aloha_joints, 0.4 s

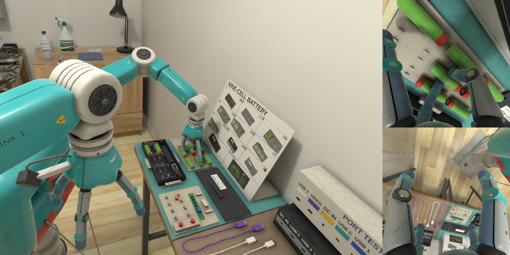R joints 151 75 -105 105 138 -100 -33, 345 -238 329, 0 0 -100, 0 100 0, 126, tips 0 -73 123, 72 0 123, 0 72 123, -72 0 123. L joints 103 74 -107 94 -72 69 61, 502 372 21, 0 0 -100, 89 45 0, 17, tips 0 15 123, 96 0 109, 0 -15 123, -95 0 110. Torso joints 305. Base. Camera 484 -544 699, 1 85 -53, 99 6 11
[1.796, 1.297, -1.867, 1.648, -1.262, 1.210, 1.065, 0.13, 0.000, 0.015, 0.123, 0.096, 0.000, 0.109, 0.000, -0.015, 0.123, -0.095, 0.000, 0.110, 2.635, 1.309, -1.824, 1.841, 2.416, -1.737, -0.584, 1.00, 0.000, -0.073, 0.123, 0.072, 0.000, 0.123, 0.000, 0.072, 0.123, -0.072, 0.000, 0.123, 0.305, 0.000, 0.000, 0.000]

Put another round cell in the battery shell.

[1.796, 1.296, -1.867, 1.648, -1.263, 1.212, 1.065, 0.00, 0.000, 0.007, 0.119, 0.091, 0.000, 0.113, 0.000, -0.004, 0.117, -0.091, 0.000, 0.113, 2.635, 1.310, -1.824, 1.841, 2.416, -1.737, -0.584, 1.00, 0.000, -0.073, 0.123, 0.072, 0.000, 0.123, 0.000, 0.072, 0.123, -0.072, 0.000, 0.123, 0.305, 0.000, 0.000, 0.000]
